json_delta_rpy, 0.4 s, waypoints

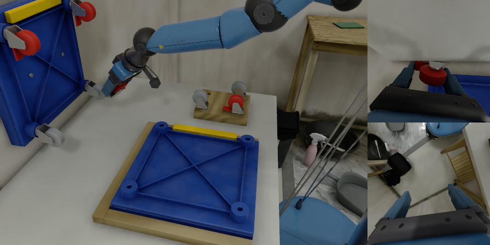R 530 -341 226, 0 0 -100, 0 100 0, 94. L 739 324 121, 63 2 -78, -3 100 0, 69. Base. Camera 86 912 580, 45 -68 -57, -83 -56 2

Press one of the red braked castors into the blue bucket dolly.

{"right": {"position": {"x": 0.5, "y": 0.3, "z": 0.2}}, "left": {"position": {"x": -28.0, "y": 7.4, "z": 10.9}, "rotation": {"roll": -14.3, "pitch": 9.3, "yaw": 14.4}, "grip": 0.63}, "base": {"forward": 0.3, "left": 0.1, "turn_left": 0.0}}
